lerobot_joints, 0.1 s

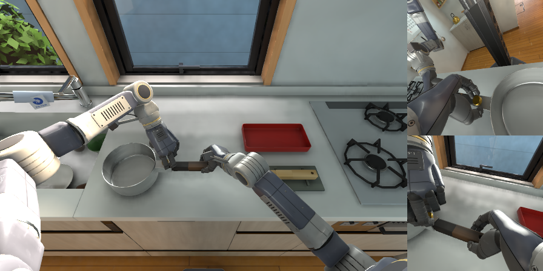R joints 48 26 -86 100 18 -54 55, 479 0 62, 1 50 -87, 100 0 1, 22, tips 15 29 124, 23 66 125, 6 66 125, -10 43 56, -22 42 51. L joints 27 71 -86 55 106 -96 -113, 481 134 89, 1 -1 -100, 78 62 0, 26, tips 15 -26 124, 24 -68 125, 5 -67 125, -10 -41 60, -22 -41 54. Torso joints 664. Base. Camera 111 1 670, 64 0 -77, 0 -100 0
{"right_j1.pos": 48.3, "right_j2.pos": 25.6, "right_j3.pos": -86.0, "right_j4.pos": 99.5, "right_j5.pos": 17.8, "right_j6.pos": -54.3, "right_j7.pos": 54.5, "right_grip.pos": 23, "right_thumb_x.pos": 15.2, "right_thumb_y.pos": 28.9, "right_thumb_z.pos": 124.2, "right_index_x.pos": 22.7, "right_index_y.pos": 66.0, "right_index_z.pos": 125.0, "right_middle_x.pos": 6.4, "right_middle_y.pos": 66.0, "right_middle_z.pos": 125.3, "right_ring_x.pos": -9.9, "right_ring_y.pos": 42.7, "right_ring_z.pos": 56.2, "right_little_x.pos": -21.8, "right_little_y.pos": 41.7, "right_little_z.pos": 50.7, "left_j1.pos": 26.9, "left_j2.pos": 70.7, "left_j3.pos": -86.4, "left_j4.pos": 55.4, "left_j5.pos": 106.1, "left_j6.pos": -96.0, "left_j7.pos": -113.0, "left_grip.pos": 27, "left_thumb_x.pos": 14.9, "left_thumb_y.pos": -26.3, "left_thumb_z.pos": 123.9, "left_index_x.pos": 24.1, "left_index_y.pos": -67.9, "left_index_z.pos": 125.4, "left_middle_x.pos": 5.5, "left_middle_y.pos": -67.3, "left_middle_z.pos": 124.7, "left_ring_x.pos": -9.7, "left_ring_y.pos": -40.8, "left_ring_z.pos": 60.0, "left_little_x.pos": -22.1, "left_little_y.pos": -40.8, "left_little_z.pos": 53.7, "t1.pos": 664.0, "forward.pos": 0.0, "left.pos": 0.0, "turn_left.pos": 0.0}

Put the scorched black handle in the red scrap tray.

{"right_j1.pos": 48.4, "right_j2.pos": 25.5, "right_j3.pos": -86.0, "right_j4.pos": 99.6, "right_j5.pos": 17.7, "right_j6.pos": -54.3, "right_j7.pos": 54.5, "right_grip.pos": 8, "right_thumb_x.pos": 18.3, "right_thumb_y.pos": 58.0, "right_thumb_z.pos": 112.9, "right_index_x.pos": 21.0, "right_index_y.pos": 50.9, "right_index_z.pos": 120.0, "right_middle_x.pos": 5.2, "right_middle_y.pos": 50.6, "right_middle_z.pos": 118.5, "right_ring_x.pos": -10.0, "right_ring_y.pos": 43.0, "right_ring_z.pos": 56.1, "right_little_x.pos": -21.5, "right_little_y.pos": 41.7, "right_little_z.pos": 50.6, "left_j1.pos": 17.0, "left_j2.pos": 73.4, "left_j3.pos": -89.3, "left_j4.pos": 47.6, "left_j5.pos": 102.5, "left_j6.pos": -106.1, "left_j7.pos": -135.4, "left_grip.pos": 29, "left_thumb_x.pos": 14.9, "left_thumb_y.pos": -25.4, "left_thumb_z.pos": 123.9, "left_index_x.pos": 24.0, "left_index_y.pos": -68.3, "left_index_z.pos": 125.3, "left_middle_x.pos": 6.4, "left_middle_y.pos": -67.9, "left_middle_z.pos": 124.7, "left_ring_x.pos": -9.8, "left_ring_y.pos": -40.5, "left_ring_z.pos": 62.1, "left_little_x.pos": -22.1, "left_little_y.pos": -40.7, "left_little_z.pos": 56.7, "t1.pos": 664.3, "forward.pos": -0.1, "left.pos": 0.0, "turn_left.pos": 0.0}
